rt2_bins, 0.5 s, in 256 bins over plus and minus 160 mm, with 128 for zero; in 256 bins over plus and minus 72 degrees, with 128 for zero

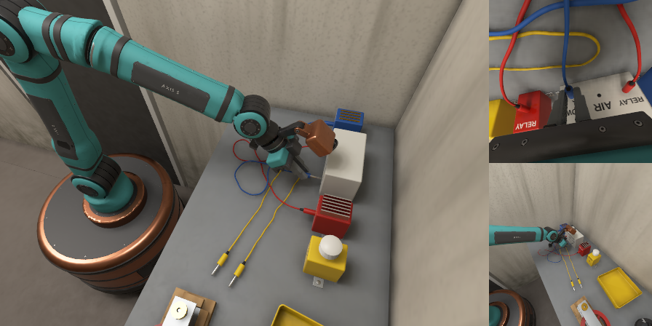R 803 -174 56, 60 -20 -77, 32 95 0, 13. Camera 672 -634 702, -4 61 -79, 100 0 -5

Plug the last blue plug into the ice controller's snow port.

0 151 121 128 128 128 128 254
